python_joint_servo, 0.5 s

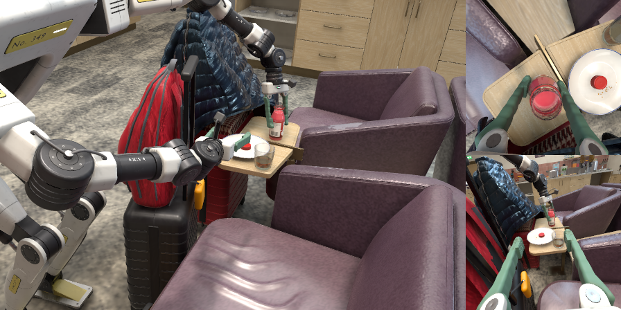R joints 101 8 -90 73 -10 21 -125, 602 242 767, -2 98 -18, 100 3 5, 90. L joints -44 127 19 53 -10 42 -97, 651 689 629, 24 -20 -95, -64 -77 0, 54. Torso joints 244. Camera 958 -860 1361, -26 83 -49, 94 33 6
right.servo_j([1.760, 0.133, -1.575, 1.271, -0.180, 0.359, -2.177])
right.gripper.move(0.090)
left.servo_j([-0.768, 2.216, 0.335, 0.924, -0.166, 0.732, -1.700])
left.gripper.move(0.054)
torso.move(0.244)

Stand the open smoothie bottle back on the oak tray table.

left.servo_j([-0.768, 2.216, 0.335, 0.923, -0.166, 0.733, -1.700])
left.gripper.move(0.092)
